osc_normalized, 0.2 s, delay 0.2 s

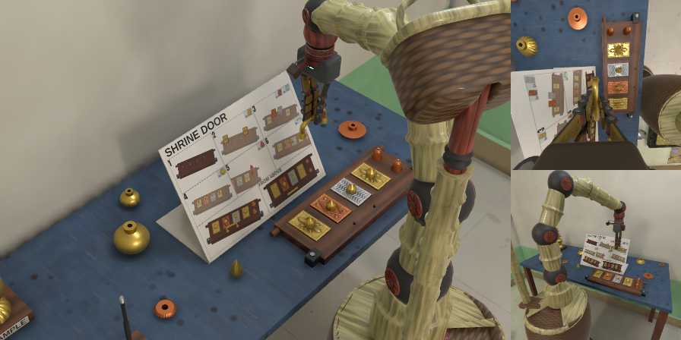R 427 -297 248, 0 1 -100, -98 22 0, 10. Base. Camera -198 1003 1422, 38 -62 -69, -85 -52 1

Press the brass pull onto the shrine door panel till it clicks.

[-0.240, 0.038, -0.188, 0.000, 0.000, 0.000, 1.00, 0.000, 0.000, 0.000]
